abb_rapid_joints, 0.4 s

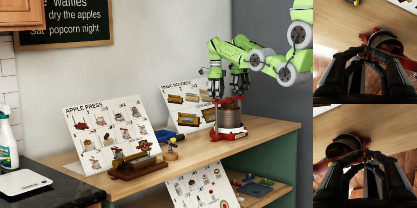R joints -10 25 51 41 70 -160 -173, 605 -102 228, -1 0 -100, -28 -96 0, 3, tips 19 -10 146, 18 9 145, -18 9 145, -18 -8 145. L joints -11 22 72 12 51 -136 169, 605 99 227, -1 0 -100, 30 -95 0, 1, tips 19 9 145, 18 -8 145, -18 -8 145, -18 9 146. Torso joints 828. Base. Camera -688 1732 592, 71 -67 -19, -69 -72 -4
T_ROB_R: MoveAbsJ [-10.4,24.9,50.9,40.9,70.3,-159.7,-173.1], vmax, fine, tool0;
T_ROB_R: g_MoveTo 2.6;
T_ROB_R: Set_thumb [18.6,-9.8,145.7];
T_ROB_R: Set_index [18.4,8.8,145.3];
T_ROB_R: Set_middle [-18.4,9.1,145.2];
T_ROB_R: Set_ring [-18.4,-8.2,145.2];
T_ROB_L: MoveAbsJ [-10.7,22.5,71.9,12.1,51.0,-135.7,169.1], vmax, fine, tool0;
T_ROB_L: g_MoveTo 1.2;
T_ROB_L: Set_thumb [18.6,9.2,145.4];
T_ROB_L: Set_index [18.4,-8.0,144.8];
T_ROB_L: Set_middle [-18.4,-7.7,145.3];
T_ROB_L: Set_ring [-18.4,9.1,145.8];
Set_torso [828.5];
Set_base [0.0,0.0,0.0];

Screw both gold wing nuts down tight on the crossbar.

T_ROB_R: MoveAbsJ [-10.5,24.2,52.2,40.2,68.5,-157.8,-167.5], vmax, fine, tool0;
T_ROB_R: g_MoveTo 0.0;
T_ROB_R: Set_thumb [18.6,5.9,137.8];
T_ROB_R: Set_index [18.4,-14.4,133.2];
T_ROB_R: Set_middle [-18.4,-14.8,133.3];
T_ROB_R: Set_ring [-18.4,16.2,132.4];
T_ROB_L: MoveAbsJ [-10.6,21.9,71.5,13.7,51.6,-136.7,162.4], vmax, fine, tool0;
T_ROB_L: g_MoveTo 0.0;
T_ROB_L: Set_thumb [18.6,0.4,141.8];
T_ROB_L: Set_index [18.4,3.9,139.7];
T_ROB_L: Set_middle [-18.4,5.1,139.1];
T_ROB_L: Set_ring [-18.4,-5.0,139.6];
Set_base [0.2,0.0,0.0];
